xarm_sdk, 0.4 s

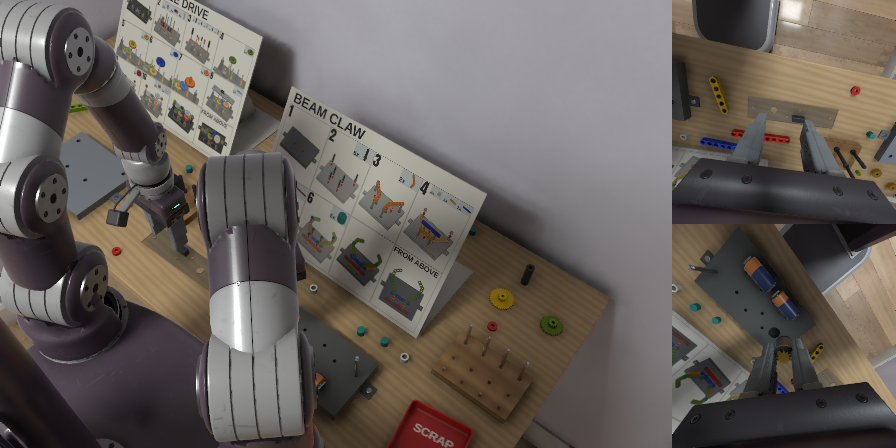R 302 53 139, 0 0 -100, -87 50 0, 22. L 288 299 132, -1 -1 -100, 0 100 -1, 45. Base. Camera -68 -377 1029, 49 40 -78, 64 -77 0
right.set_servo_cartesian([302.3, 53.1, 139.1, 179.9, -0.3, -120.0])
right.set_gripper_position(203)
left.set_servo_cartesian([287.9, 299.2, 132.4, -179.7, -0.5, -179.8])
left.set_gripper_position(406)
base.move(0.0, 0.0, 0.0)

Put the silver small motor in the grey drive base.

right.set_servo_cartesian([327.6, 53.4, 80.5, 180.1, -0.2, -120.1])
right.set_gripper_position(0)
left.set_servo_cartesian([288.5, 299.2, 132.1, -179.7, -0.6, -179.8])
base.move(0.1, 0.0, 0.0)
